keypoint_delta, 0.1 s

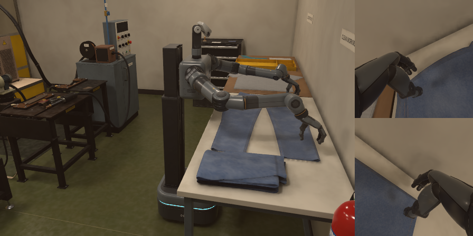R 659 682 1379, 0 100 1, 97 0 -26, 62, tips 17 8 123, 27 85 125, 6 88 124, -16 86 121. L 863 717 2208, 1 100 0, -100 1 -8, 47, tips 17 -15 124, 26 -79 125, 6 -79 124, -15 -79 121. Base. Camera 1590, -1 37 93, 100 2 0

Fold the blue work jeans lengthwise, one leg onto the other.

R506513497508500497491499502t499505500i500495500m500495500r500495500 L500504500504499500495499499t500500500i500500500m500501500r500500500 B500500500
